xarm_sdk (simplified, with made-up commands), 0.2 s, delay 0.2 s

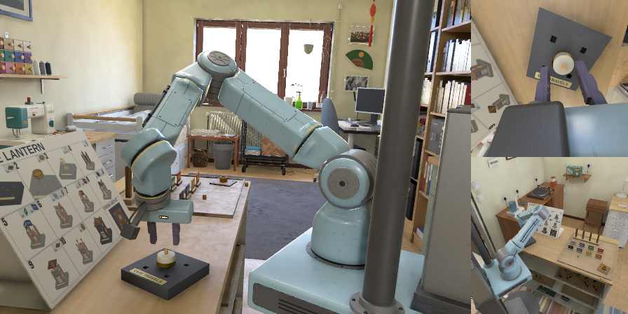R 367 282 86, 15 -24 -96, -86 -52 0, 36. Base. Camera -179 821 413, 54 -82 -19, -83 -56 4
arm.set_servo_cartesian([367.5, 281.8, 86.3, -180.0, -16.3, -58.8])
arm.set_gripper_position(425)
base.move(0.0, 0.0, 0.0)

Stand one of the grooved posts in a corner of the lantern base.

arm.set_servo_cartesian([430.4, 239.9, 117.8, -180.4, -14.6, -48.8])
arm.set_gripper_position(355)
base.move(0.0, 0.2, 0.0)
